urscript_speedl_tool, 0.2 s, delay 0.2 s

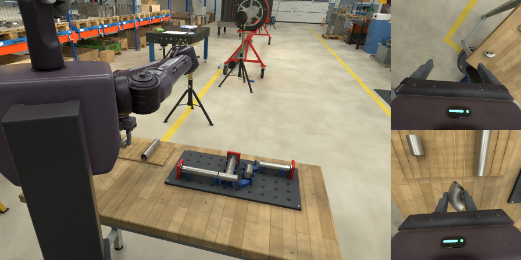R -301 602 1079, 0 100 0, 98 0 -21, 36. L -783 404 929, 0 100 0, 95 0 32, 110. Base. Camera 713, 1 44 90, 100 -3 0

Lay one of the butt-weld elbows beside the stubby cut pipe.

speedl(in_tool([0.069, 0.279, 0.004, 0.03, 0.00, 0.44]), a=5) # right
rq_move(201) # right
speedl(in_tool([-0.001, 0.002, -0.001, 0.00, 0.00, 0.00]), a=5) # left
rq_move(0) # left
set_base([0.000, 0.000, 0.00])
